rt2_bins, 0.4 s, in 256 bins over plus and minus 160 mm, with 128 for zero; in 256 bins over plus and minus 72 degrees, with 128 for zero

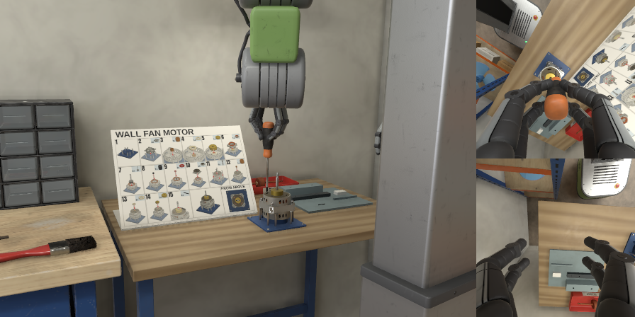R 380 -508 208, 0 1 -100, 5 100 1, 90, tips 18 -53 146, 18 53 147, -18 53 147, -18 -53 147. L 502 -107 264, 0 0 -100, 89 46 0, 7, tips 18 13 146, 18 -11 146, -18 -10 146, -18 12 146. Base. Camera -458 600 423, 83 -52 -19, -53 -85 1

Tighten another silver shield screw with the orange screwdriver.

0 128 128 128 128 128 128 71 128 128 128 128 128 128 128 128 128 128 128 128 113 130 128 128 128 208 255 128 128 128 128 128 128 128 128 128 128 128 128 128 128 128
